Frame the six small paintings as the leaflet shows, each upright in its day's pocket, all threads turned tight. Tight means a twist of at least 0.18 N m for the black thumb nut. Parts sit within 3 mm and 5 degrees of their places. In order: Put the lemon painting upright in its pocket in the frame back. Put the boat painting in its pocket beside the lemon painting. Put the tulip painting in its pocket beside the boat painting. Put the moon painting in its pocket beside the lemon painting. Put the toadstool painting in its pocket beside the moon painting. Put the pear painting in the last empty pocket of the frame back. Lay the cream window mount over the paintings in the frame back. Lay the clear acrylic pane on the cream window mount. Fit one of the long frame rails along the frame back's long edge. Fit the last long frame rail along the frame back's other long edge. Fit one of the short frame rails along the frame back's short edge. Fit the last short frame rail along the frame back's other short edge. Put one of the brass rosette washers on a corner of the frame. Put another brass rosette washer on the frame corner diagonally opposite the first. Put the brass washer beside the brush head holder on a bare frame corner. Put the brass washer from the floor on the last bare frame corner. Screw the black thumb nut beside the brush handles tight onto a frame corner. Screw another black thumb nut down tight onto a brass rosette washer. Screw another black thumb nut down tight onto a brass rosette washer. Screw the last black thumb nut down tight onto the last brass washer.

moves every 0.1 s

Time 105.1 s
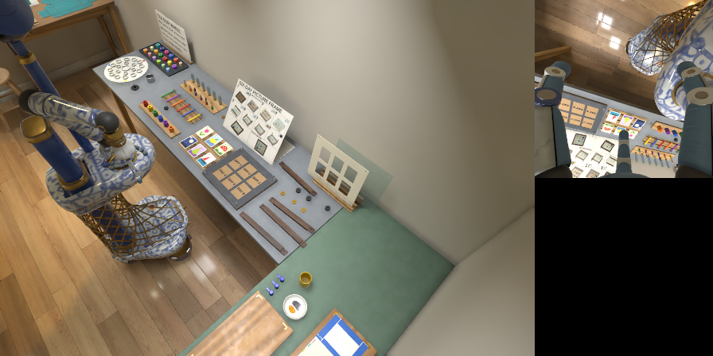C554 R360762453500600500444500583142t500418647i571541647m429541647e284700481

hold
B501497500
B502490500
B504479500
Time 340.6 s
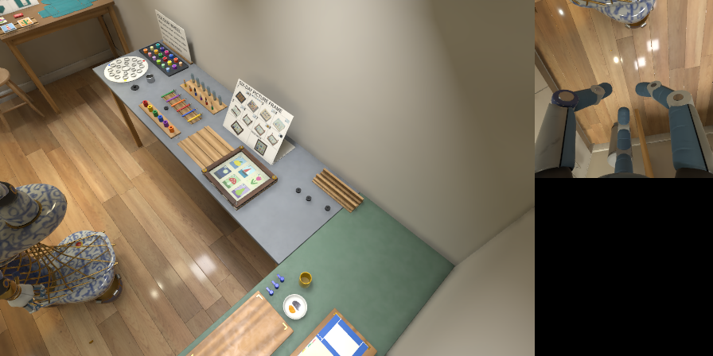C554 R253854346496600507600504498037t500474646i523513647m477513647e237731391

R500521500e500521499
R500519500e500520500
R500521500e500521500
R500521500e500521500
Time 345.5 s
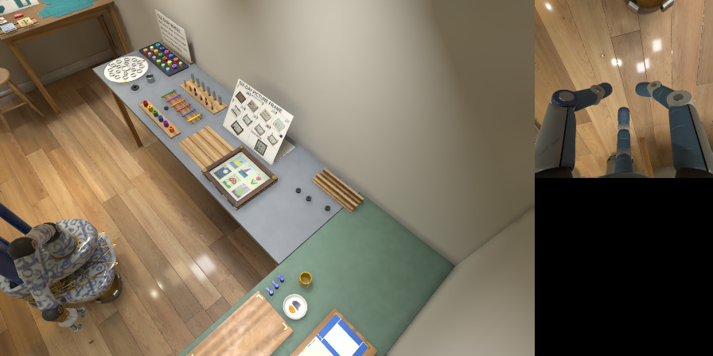C554 R253947346496600507600504498037t500474646i523513647m477513647e237824391

R500512500e498515503
hold
hold
hold
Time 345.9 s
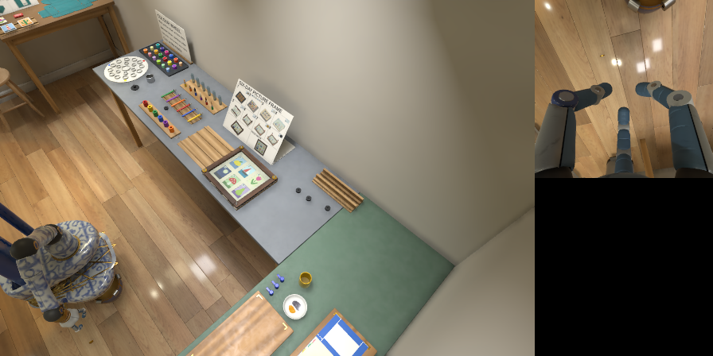C554 R253949345496600507600504498037t500474646i523513647m477513647e236827392

hold
hold
R496510498500504500500
R492522496499508500500
R488535494499512500500
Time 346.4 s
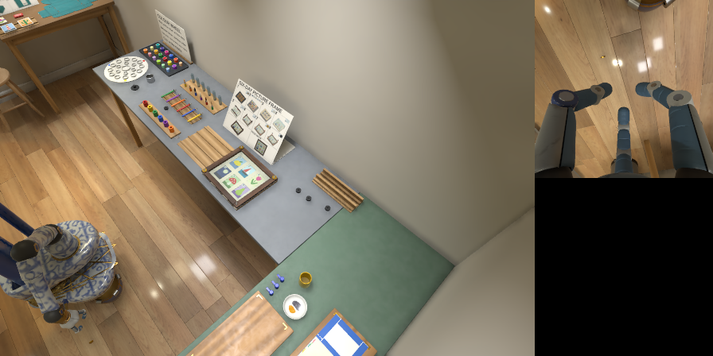C554 R252952345497600507600504495037t500474646i523513647m477513647e237830390

R485543492498515500500
R482548491498518500500
R481550491497518500500
R481552491497519500500
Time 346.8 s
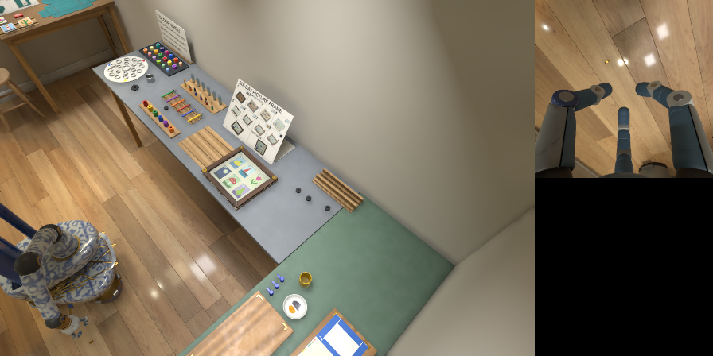C554 R244973341498600505595503469037t500474646i523513647m477513647e238841379

R482552491498519500500
R482551490498519500500
R481551491497518500500
R482551492497517500500
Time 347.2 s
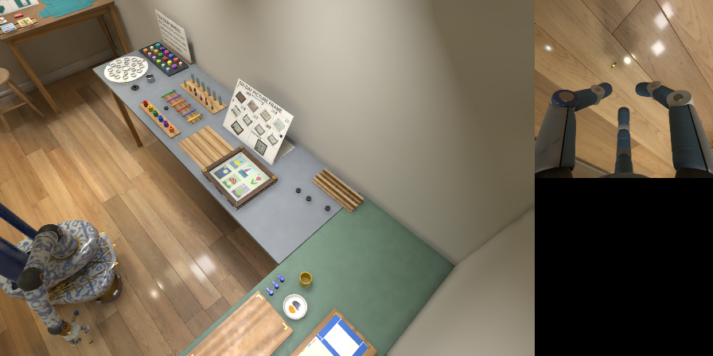C554 R237995337499600503583503445037t500474646i523513647m477513647e236858367

R485549492497516499500
R488547494498513499500
R491544496498509500500
R494542497499506500500
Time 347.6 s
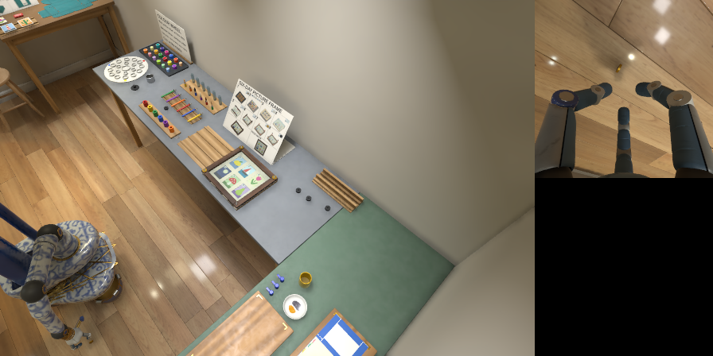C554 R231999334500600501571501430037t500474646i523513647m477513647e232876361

R496538498499503500500
R498532499
R500524500499501500500
R501513500
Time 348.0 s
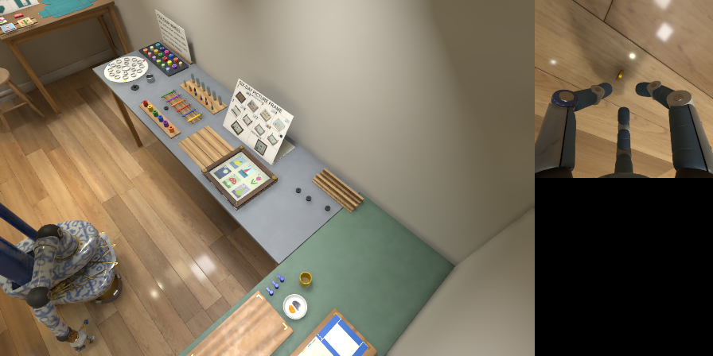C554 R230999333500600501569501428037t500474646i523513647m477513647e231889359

hold
R500500500
hold
R500501500
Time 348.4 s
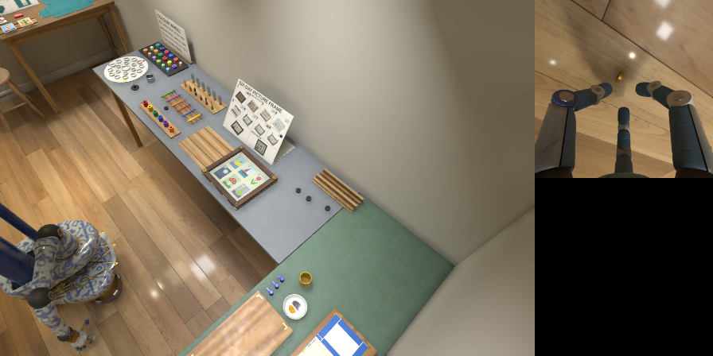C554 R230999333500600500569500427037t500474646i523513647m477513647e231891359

R500509501
R500518501
R500522501
R500522500
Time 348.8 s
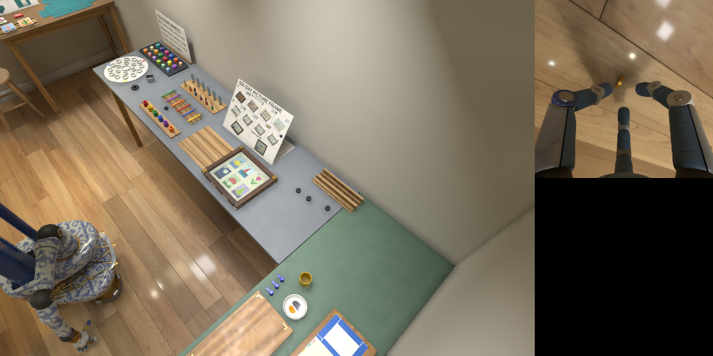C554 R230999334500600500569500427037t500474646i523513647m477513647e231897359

R500519500
R501516499
R503509497
R504503495
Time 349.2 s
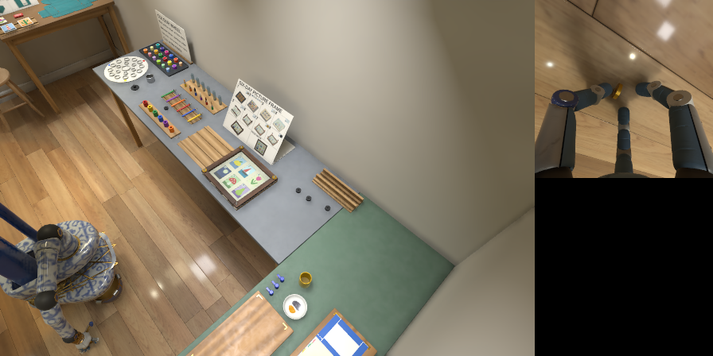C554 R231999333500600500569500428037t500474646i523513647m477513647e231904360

R504497496
R502494498
R499490501
R497488503
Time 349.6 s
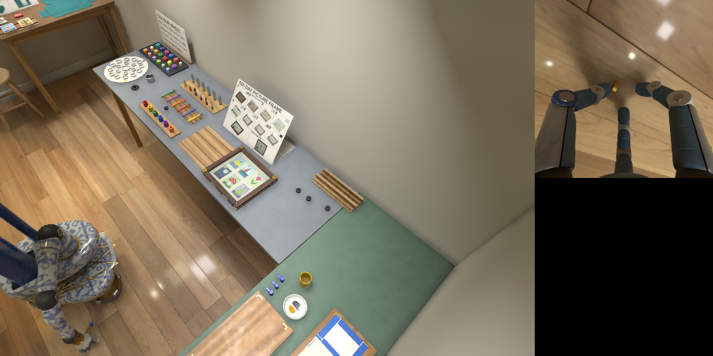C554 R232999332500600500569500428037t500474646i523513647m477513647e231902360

R497492503
hold
hold
hold
R499503500500499500500
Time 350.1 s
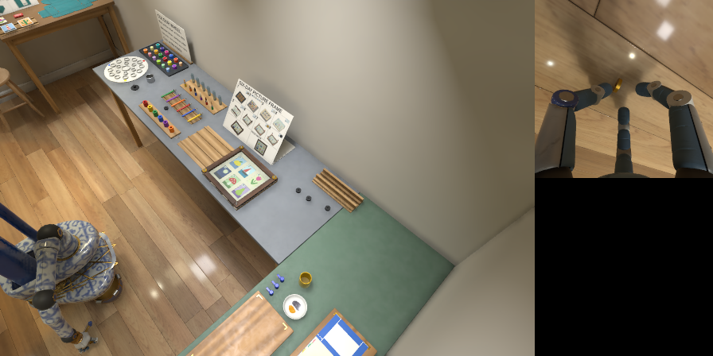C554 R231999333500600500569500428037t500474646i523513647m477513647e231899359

R499507501
R499509501
R500508500
R501506499
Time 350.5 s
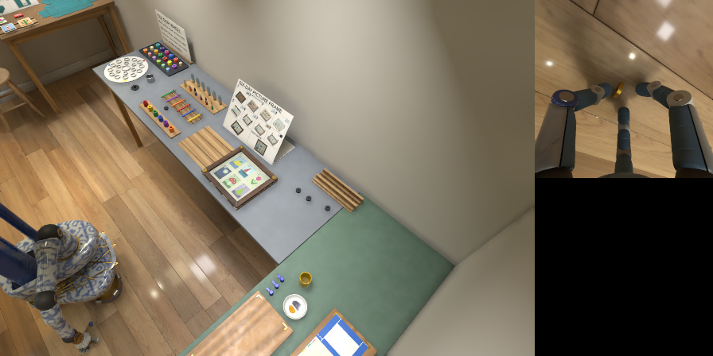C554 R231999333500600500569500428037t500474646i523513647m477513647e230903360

R503503496
R505501495
R506500495
R505500495
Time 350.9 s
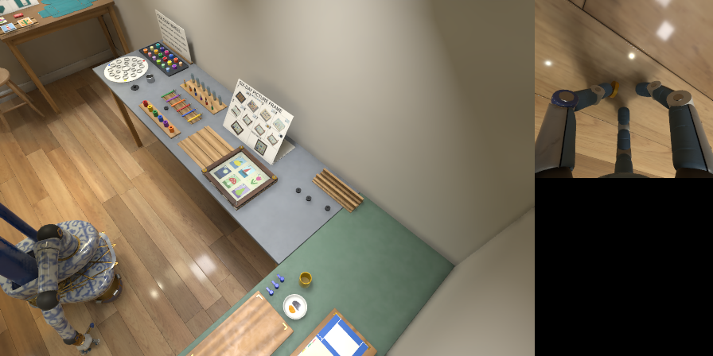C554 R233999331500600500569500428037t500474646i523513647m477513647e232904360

R505499494
R503498496
R501496499
R498493502
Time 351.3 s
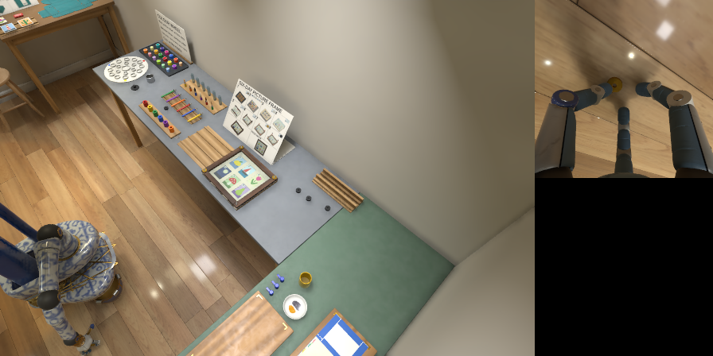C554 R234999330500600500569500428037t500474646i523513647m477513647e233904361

R497490504
R496491505
R495494504
R496497503
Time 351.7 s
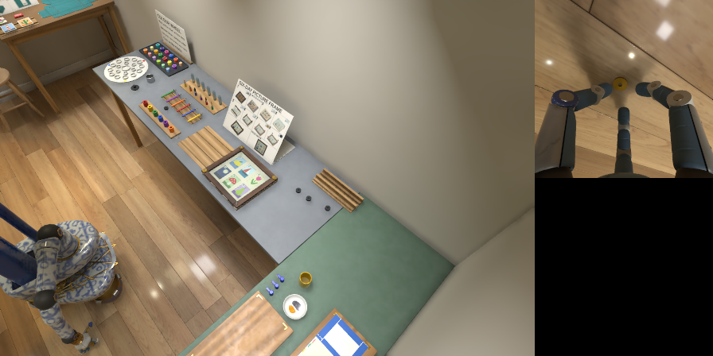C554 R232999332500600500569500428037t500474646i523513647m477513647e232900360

hold
hold
hold
R499508502
R497516503
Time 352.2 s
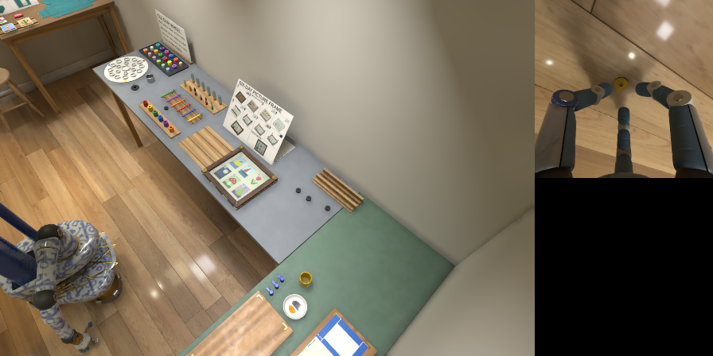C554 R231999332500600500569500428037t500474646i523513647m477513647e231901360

R497518503
R499514502
R500508501
hold
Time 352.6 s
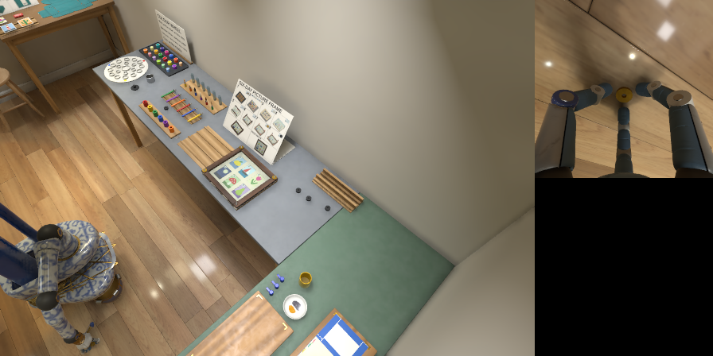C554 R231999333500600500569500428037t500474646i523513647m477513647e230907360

hold
Rt500502500i497498500m502499500
Rt500504500i496497500m504498500
Rt500504500i496497500
Rt500504500i495497500m505498500
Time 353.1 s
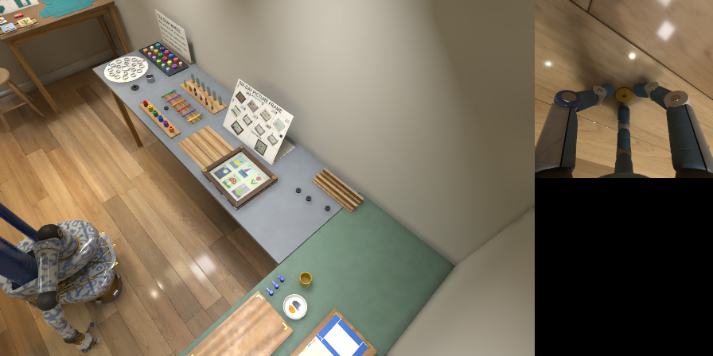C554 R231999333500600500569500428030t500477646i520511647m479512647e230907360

Rt500504500i495498500m505497500
Rt500504500i495498500
Rt500504500i495497500m505497500
Rt500504501i495497500m505497500
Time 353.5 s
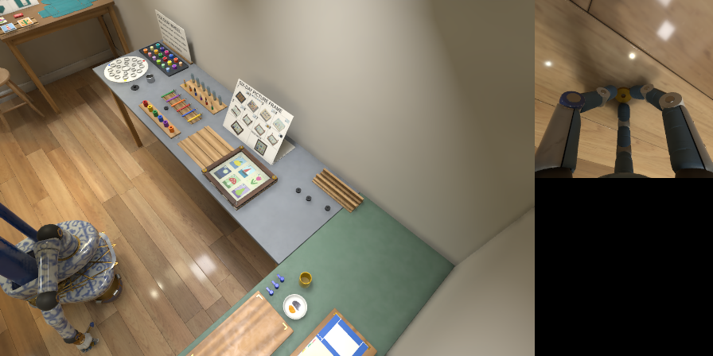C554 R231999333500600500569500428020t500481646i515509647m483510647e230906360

Rt500504501i495497500m505497500
Rt500499500i499500499m506497499
Rt500506496i492495495m509495495
hold
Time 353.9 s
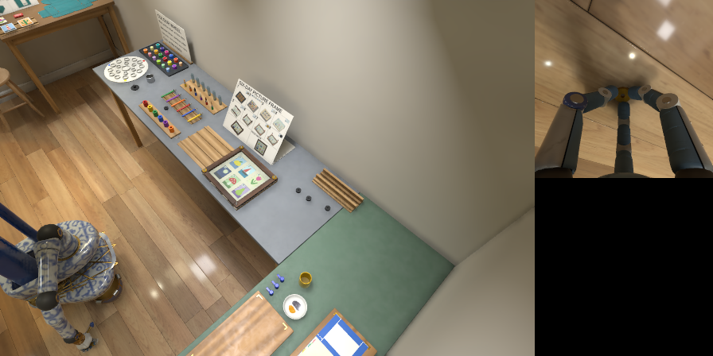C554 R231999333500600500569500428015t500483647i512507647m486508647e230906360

Rt500508497i492495496
Ri493496497m506496497
Ri492496497m507496497
Rt500506498i491495496m508495496
Rt500507497i490494495m509494495
R500501500i489494494m510494494
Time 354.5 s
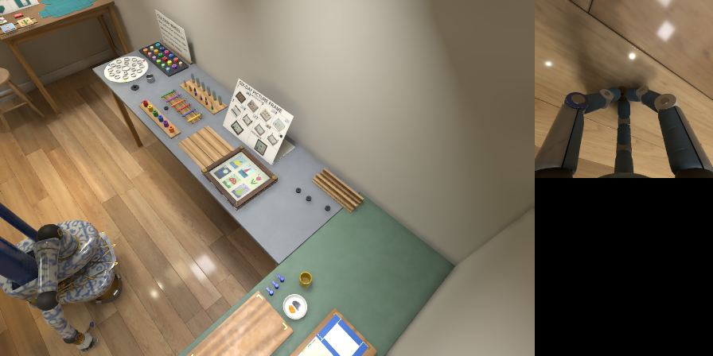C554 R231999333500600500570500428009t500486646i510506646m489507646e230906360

R500493500t500508496i488493493m511493493
R500484500t500509496i487493493m513493493
R500475499t500510495i486492491m514492492
R500471499
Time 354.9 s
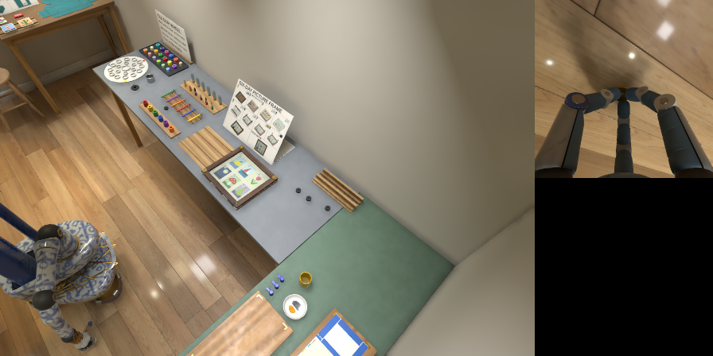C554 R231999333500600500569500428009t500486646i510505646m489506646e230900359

R500473499t500512494i484491489m516491490
R500480500
R500489500t500514493i482490488m518490489
Rt500515492i481489487m519490488
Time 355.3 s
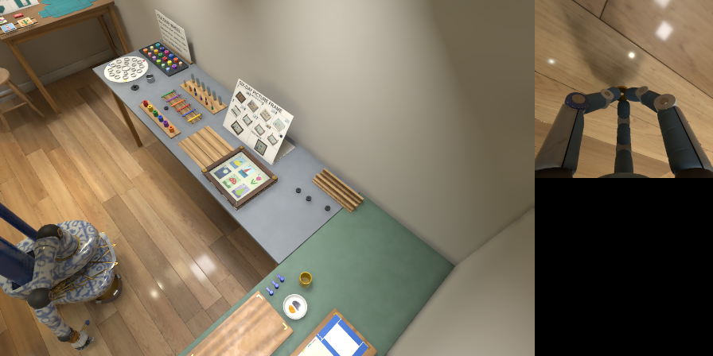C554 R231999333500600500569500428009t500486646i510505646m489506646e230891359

Ri480489486m520489487
Rt500516491i479488485m521488486
hold
R500498500
R500495500e502495500
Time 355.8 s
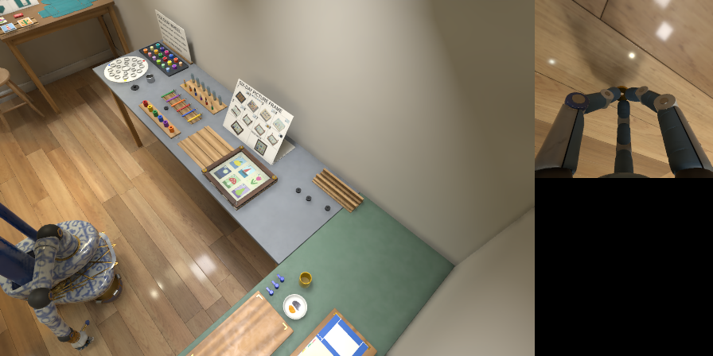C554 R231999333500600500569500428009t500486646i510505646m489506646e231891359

R500491500e502492500
R500488500e501489500
R500486500e500486500
R500483500e500483500
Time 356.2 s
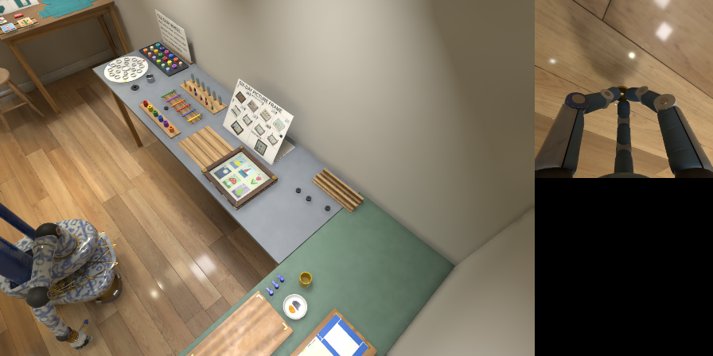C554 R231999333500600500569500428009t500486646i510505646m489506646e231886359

R500479500e500479500
R500476500e500476500
R500473500e500473500
R500473500e500473500
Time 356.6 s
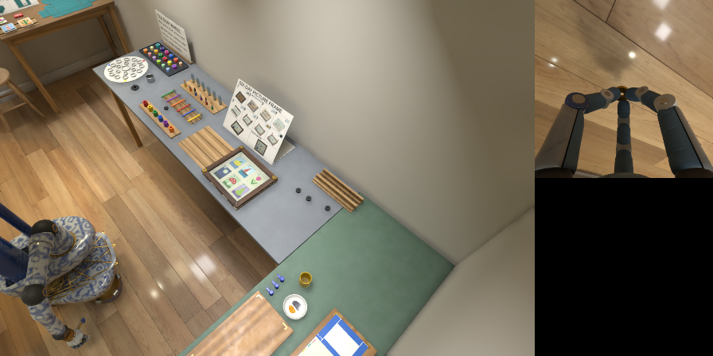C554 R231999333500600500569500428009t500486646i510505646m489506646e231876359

R500474500e500474500
R500475500e501476500
R500477500e501477500
R500476500e500476500
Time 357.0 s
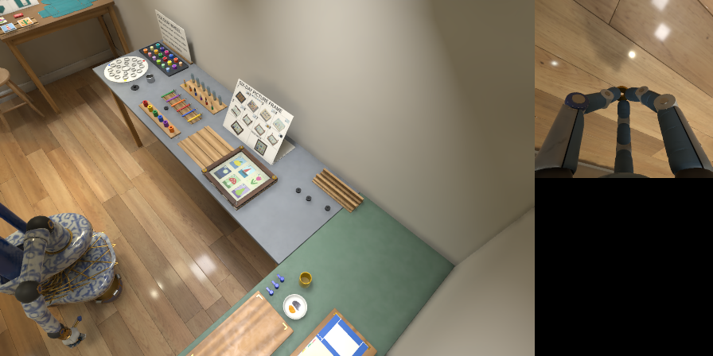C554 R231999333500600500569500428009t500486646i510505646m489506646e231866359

R500477500e500477500
R500477500e500477500
R500477500e500477500
R500476500e500476500
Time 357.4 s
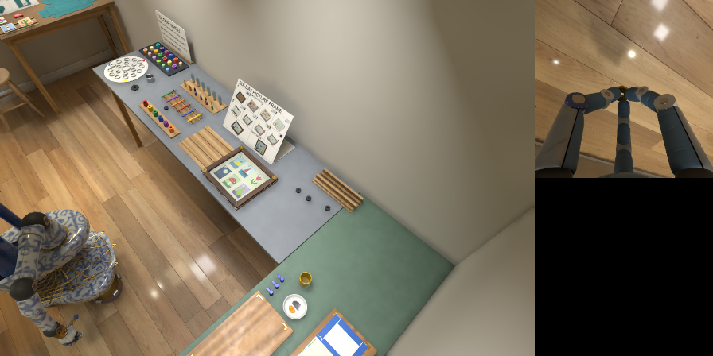C554 R231995333500600500569500428009t500486646i510505646m489506646e231856359

R500476500e500476500
R500476500e500476500
R500475500e500475500
R500475500e500475500
